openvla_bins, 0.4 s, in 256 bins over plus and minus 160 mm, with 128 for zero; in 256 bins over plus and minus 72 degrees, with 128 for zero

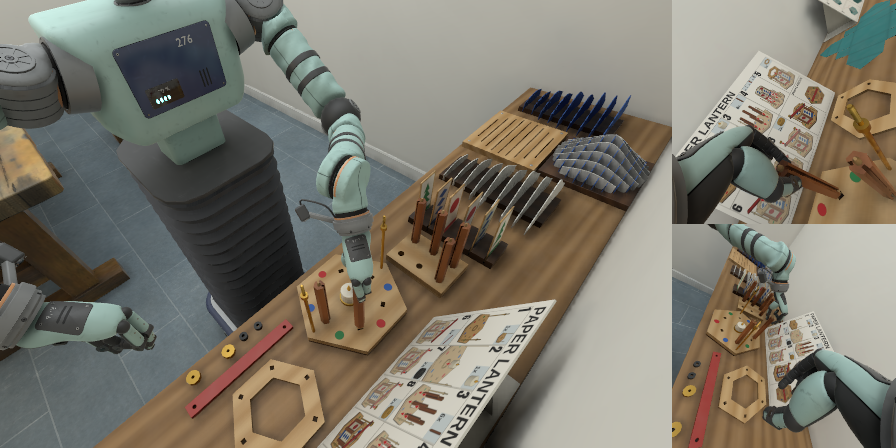R -261 155 424, 7 67 74, 99 -11 1, 16, tips 13 20 104, 13 60 105, 5 36 62. L 39 117 590, 8 68 73, -26 -69 68, 6, tips 13 -27 104, 13 -54 105, 6 -37 53. Base. Camera 689, -7 -67 -74

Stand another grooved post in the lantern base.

128 128 128 128 128 128 50 128 128 128 128 128 128 128 128 128 128 128 131 129 128 128 0 128 128 128 128 128 128 128 128 128 128 128 128
